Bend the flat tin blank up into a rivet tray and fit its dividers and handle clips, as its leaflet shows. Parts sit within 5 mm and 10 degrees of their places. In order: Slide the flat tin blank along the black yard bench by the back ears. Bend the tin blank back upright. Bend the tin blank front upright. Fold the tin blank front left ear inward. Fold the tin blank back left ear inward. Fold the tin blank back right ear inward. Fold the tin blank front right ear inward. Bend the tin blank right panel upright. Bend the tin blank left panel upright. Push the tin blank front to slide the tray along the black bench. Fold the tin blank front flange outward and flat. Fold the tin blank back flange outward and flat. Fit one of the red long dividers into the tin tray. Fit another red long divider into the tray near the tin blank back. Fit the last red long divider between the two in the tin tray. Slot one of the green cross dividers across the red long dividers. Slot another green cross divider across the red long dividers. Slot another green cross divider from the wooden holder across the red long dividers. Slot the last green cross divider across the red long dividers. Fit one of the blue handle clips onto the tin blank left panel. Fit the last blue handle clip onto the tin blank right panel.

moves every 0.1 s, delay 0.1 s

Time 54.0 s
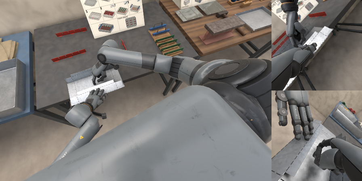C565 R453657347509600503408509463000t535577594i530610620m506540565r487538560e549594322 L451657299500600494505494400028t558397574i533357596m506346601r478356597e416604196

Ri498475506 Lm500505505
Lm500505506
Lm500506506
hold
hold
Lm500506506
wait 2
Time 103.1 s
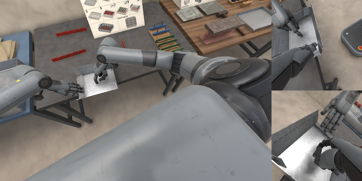C565 R456655349518598507408519464000t536577594i530610620m506540565r487537560e550591325 L402648310467591474428458444028t558397574i533357597m506347602r478356597e382561232

Lm500503502
Ri499492503 Lm500498497
Ri499492504
Lm500497495
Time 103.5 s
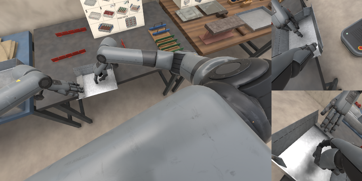C565 R456655348517598507408519464000t536577594i530610620m506540565r487537560e550591325 L402648310467591475428458444027t558397574i533357597m506348603r478356597e382561232

Lm500497495
L499505501m500498494
Lm500498494
Lm500500497
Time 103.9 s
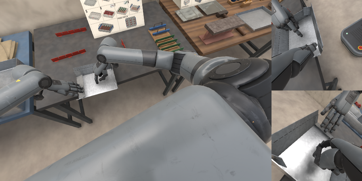C565 R456655349517598507408519464000t536577594i529610621m506540565r487537560e550590325 L402648310467591474428458444028t558397574i533357597m506347600r478356597e382561232

Ri499492502 Lm500500498
Lm500499498
Lm500499499
Ri499493502
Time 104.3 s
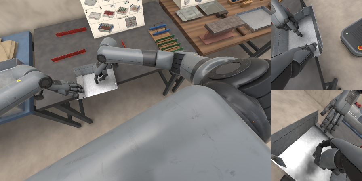C565 R456655349517598507408519464000t536577594i529609621m506540565r487537560e550591325 L402648310467591474428458444028t558397574i533357597m506347598r478356597e382561232

Lm500499501
hold
Lm500500501
Ri499494502 Lm500500501
hold
Lm500501502
L498503500
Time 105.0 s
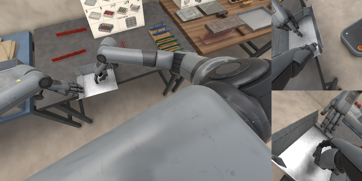C565 R456655349517598507408519464000t536577594i530610620m506540565r487537560e550591325 L402648310467591474428458444028t558397574i533357597m506347600r478356597e382561232

L496500499
L493497498
L491495498m500501502
L489495498m500501502
